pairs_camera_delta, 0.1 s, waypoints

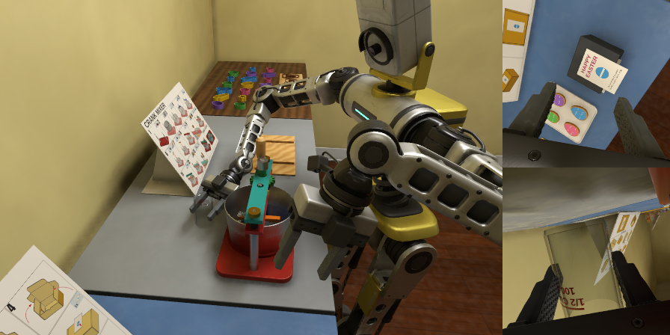R -141 128 1013, -52 63 -58, 85 29 -44, 54. L 78 148 534, -36 83 42, 93 29 22, 64. Base. Camera 705, 0 -86 -52

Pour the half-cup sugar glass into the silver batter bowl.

R: position x=-1 y=+11 z=+9 rotation rx=-1.0 ry=+3.5 rz=+0.9 grip=-10 | L: position x=+0 y=+0 z=+0 rotation rx=+0.3 ry=+0.2 rz=+0.3 | base forward=+0 left=+0 turn_left=+0.0
